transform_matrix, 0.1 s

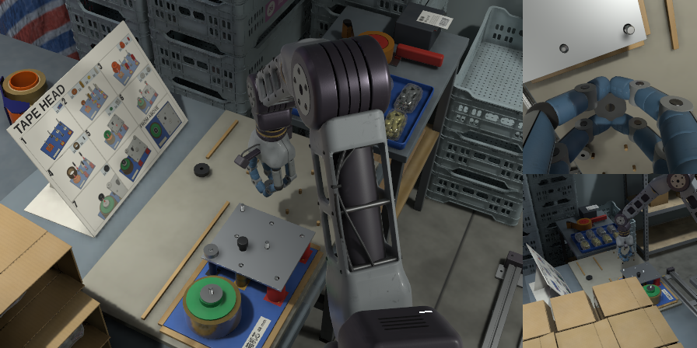R 664 -376 134, 0 -1 -100, 95 -30 0, 0, tips 19 -6 146, 18 7 146, -18 7 145, -18 -6 145. Base. Camera 232 489 1169, 32 -61 -72, -89 -46 0
matrix: 0.303 0.953 0.001 0.664 0.953 -0.303 -0.007 -0.376 -0.006 0.003 -1.000 0.134; gripper: 0.000; thumb: 0.019 -0.006 0.146; index: 0.018 0.007 0.146; middle: -0.018 0.007 0.145; ring: -0.018 -0.006 0.145
base: 0.000 0.000 0.000

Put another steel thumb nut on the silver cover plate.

matrix: -0.136 0.991 0.005 0.654 0.991 0.136 -0.005 -0.355 -0.006 0.004 -1.000 0.138; thumb: 0.018 0.002 0.142; index: 0.018 -0.008 0.139; middle: -0.018 -0.004 0.140; ring: -0.018 0.007 0.139
